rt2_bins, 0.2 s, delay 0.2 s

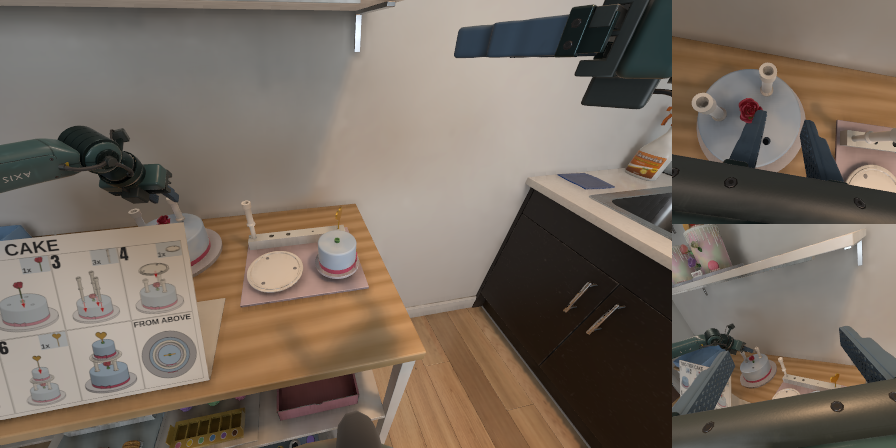R 421 -130 521, 71 70 -7, 70 -71 -4, 110. L 624 459 211, 60 11 -79, 19 -98 0, 37. Base. Camera 116 6 528, 80 6 -59, 7 -100 0

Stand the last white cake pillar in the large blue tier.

0 128 128 128 128 128 128 0 133 93 130 128 130 121 170 128 128 128
